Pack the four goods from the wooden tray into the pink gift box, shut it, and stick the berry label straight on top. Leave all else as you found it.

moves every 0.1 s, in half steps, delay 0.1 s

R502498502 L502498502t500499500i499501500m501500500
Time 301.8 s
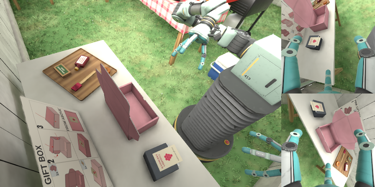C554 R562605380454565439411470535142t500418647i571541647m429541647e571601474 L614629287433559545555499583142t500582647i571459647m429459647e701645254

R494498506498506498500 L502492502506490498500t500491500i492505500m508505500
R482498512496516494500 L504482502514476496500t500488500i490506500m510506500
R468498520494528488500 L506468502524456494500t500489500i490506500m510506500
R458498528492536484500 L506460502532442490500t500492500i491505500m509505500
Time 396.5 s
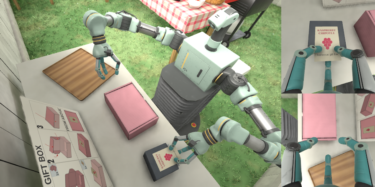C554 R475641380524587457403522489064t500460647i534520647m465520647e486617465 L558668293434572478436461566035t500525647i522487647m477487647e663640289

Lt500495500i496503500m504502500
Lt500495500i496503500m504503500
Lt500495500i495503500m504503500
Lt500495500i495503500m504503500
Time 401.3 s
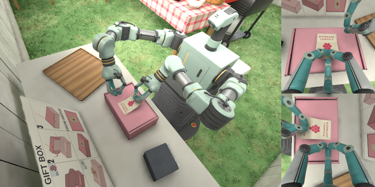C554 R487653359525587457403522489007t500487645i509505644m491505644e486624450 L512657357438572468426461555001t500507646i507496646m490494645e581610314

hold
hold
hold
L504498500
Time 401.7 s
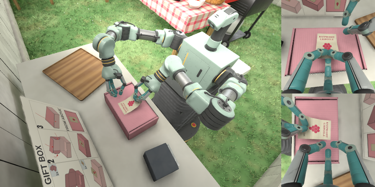C554 R487653359525587457403522489016t500484647i514508646m486508646e486624450 L512657357438572468426461555001t500507646i507496646m490494645e581610314

R504496500 L504498498
hold
hold
hold
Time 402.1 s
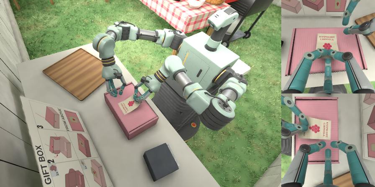C554 R487653359525587457403522489016t500484647i514508646m486508646e486624450 L512657356438572468426461555001t500507646i507496646m490494645e581610313

R508502492 L502500502502494500500
R510506484 L500500502504490502500e494494510
R514510478 L502504502
R512510480 L504506502502496502500e500492504
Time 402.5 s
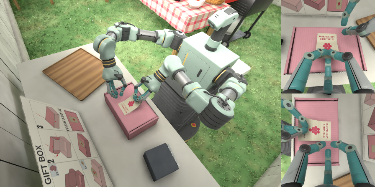C554 R488654358525587457403522488016t500484647i514508646m486508646e486624449 L512657356439572467424460552001t500507646i507496646m490494645e580609314

R514508480 L506510502
R512508480500498500500 L506510502
R510506486
L504502502
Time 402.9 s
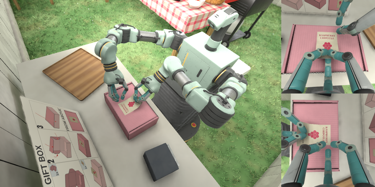C554 R490656354525587457403522488016t500484647i514508646m486508646e486625446 L512660357439572466424459551001t500507646i507496646m490494645e580608315

hold
hold
hold
R516500484 L502498500
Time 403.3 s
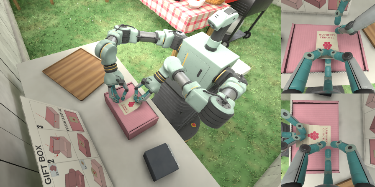C554 R490656353525587457403522488016t500484647i514508646m486508646e487625445 L512660357439572466424459551001t500506646i507496646m491494645e580608315

R532506466
R544510452
R542514454e510520454
R530518470
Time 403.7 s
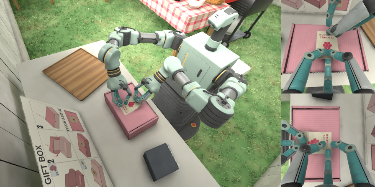C554 R495658347525587457403522488016t500484647i514508646m486508646e488626441 L512660357439572466424459551001t500507646i507496646m491494645e580609315

R518524486
R508524498
R504524500
R502516500
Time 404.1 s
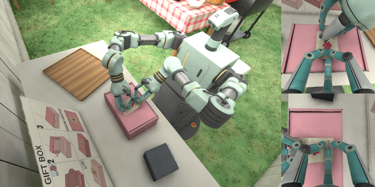C554 R498662344525587457403522488015t500484647i514508646m487508646e488630437 L512660357439572467424459551001t500507646i507496646m491494645e580608315

hold
R504506500
Rm495503503
Rm494504504
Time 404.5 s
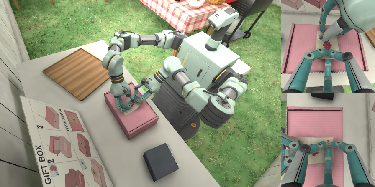C554 R498663345525587457403522488012t500484647i514508646m490506644e488631437 L512660357439572466424459551001t500507646i507496646m491494645e580608315

Rm492504504
Rm491504505 L502494500
Rm490505505 L502492500i497502499
Lt500499500i499501500
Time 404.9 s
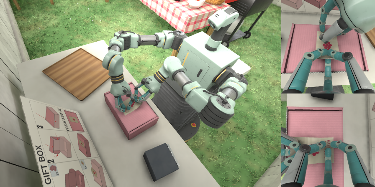C554 R498663345525587457403522488013t500484647i514508646m490506644e488631437 L512660357439572466424459551001t500507646i507496646m491494645e580608315

Rm489506505 Lt500501500i501500500m499500500
Rm488506506 Lt500502500i502499500m498499500
Rm487506506 Lt500504500i503498499m497498500
Rm486507506 Lt500505500i504497500m496497500
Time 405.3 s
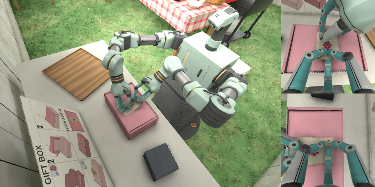C554 R498663344525587457403522488013t500484647i514508646m490506645e488631437 L512659357439572466424459551004t500508646i509495646m490494645e580608315

R502506500m486507506 Lt500507500i505497500m493496501
Rm485507506 Lt500506501m493496502
Rm485508506 Lm493496502
Rm484508506 Lm494497501
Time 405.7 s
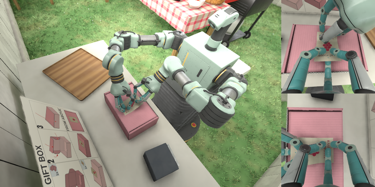C554 R498663344525587457403522488013t500484647i514508646m489506645e488631437 L512659357439572466424459551018t500515646i513492646m483490646e580608315

Lt500501500
Rm483509506 L510496506t500501500i501499501
Rm482509506 L516496510
Rm482510506 L522496514m499500500
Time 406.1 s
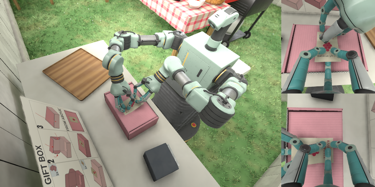C554 R498663344525587457403522488014t500484647i514508646m488506646e488631437 L513659357439572466424459551022t500517647i514492646m479488647e580608315

L524496516m502502500
Rm482511506 L522498512m505503500
L524496512m507504500
Rm482511506 L532490512
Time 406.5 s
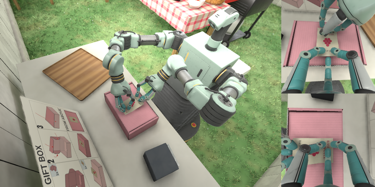C554 R498663344525587457403522488014t500484647i514508646m488507646e488631437 L517659360439572467424459551021t500517647i515491647m481489647e580607316

L542484512
Rm481512506 L534488508
hold
L504498500
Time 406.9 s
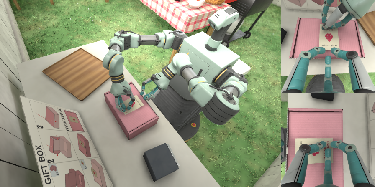C554 R498663344525587457403522488015t500484647i514508646m487507646e488631437 L523657361439571467424459551018t500517647i515491647m485492647e581604316

Rm481512506
Rm480512506
hold
Rm480513506
L500498502
hold
Rm479513506
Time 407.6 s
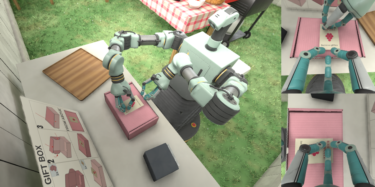C554 R498663344525587457403522487015t500484647i514508646m487507646e488630437 L523657361439572467424459551018t500517647i515491647m485492647e581604316

L500498502
hold
Rm479514506
hold
R500502502 L506492492
R498486500 L518478478
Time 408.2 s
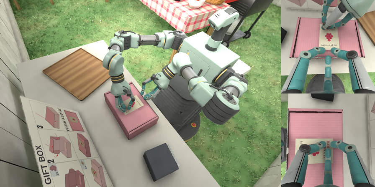C554 R499663344525587457403522487015t500484647i514508646m487507646e488630437 L523657362439572467424459551018t500517647i515491647m485492647e581603316

R508476506m479514506 L534464460
R526474518 L548452444
R544482530m489506503 L556450430504496498500t500508500i507496500m493496500
R550494536m496501501 L556452420512488494500
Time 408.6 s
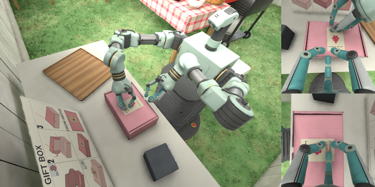C554 R501659346525587457403522488028t500484647i514508646m472519651e488628438 L529651354439572467424459551018t500517647i515491647m485492647e589601311

R542508528m502497500 L554458416518480490500
R524520516m507494498 L552464412522478488500t500511500i510495500m490494500
R510526506m508493498 L552466412522478488500t500506500i505497500m494497500
R504528502m507493498 L554468410522478488500t500513500i511494500m489493500
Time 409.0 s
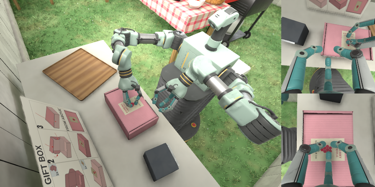C554 R507660350525587457403522488024t500484647i514508646m477515650e487629442 L539644338447579469417459537040t500528647i524486647m476486647e608601300

R504524500m504495499 L550470418520480488500t500504500i504498500m496497500
Rm501497500 L542474430518482490500t500511500i510494500m490494500
R502500500 L528482452512488494500t500510500i509494500m491495500
R502482500 L514490476t500509500
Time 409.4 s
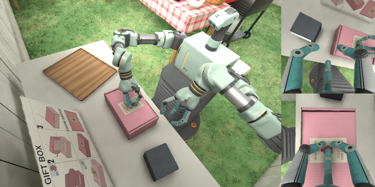C554 R507663350525587457403522488014t500484647i514508646m489507646e486632443 L548639323456586474410461521059t500538647i532482647m468481647e623604294

R510470506m495501502 L506496494
R526466516m497501501
R538476526m500501499
R544492532m501501499
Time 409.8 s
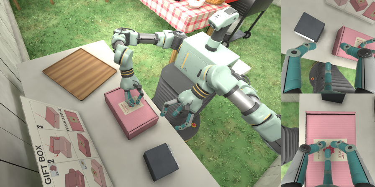C554 R510659352525587457403522488017t500484647i514508646m484507648e487629443 L549639321457586474410461519073t500545647i538477647m462478647e627604293

R536508526
R522520516m501500500
R508524506
R502524502
